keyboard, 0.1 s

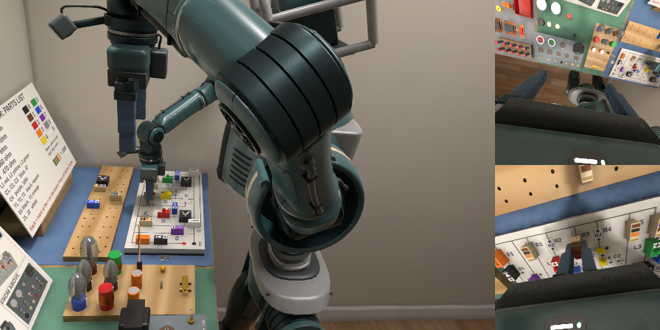R -224 660 1015, 0 100 0, -13 0 99, 15. L -139 222 519, 0 100 0, -13 0 99, 110. Base. Camera 724, 6 45 89, 99 -13 0

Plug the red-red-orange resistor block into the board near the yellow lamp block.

R> f5 x15
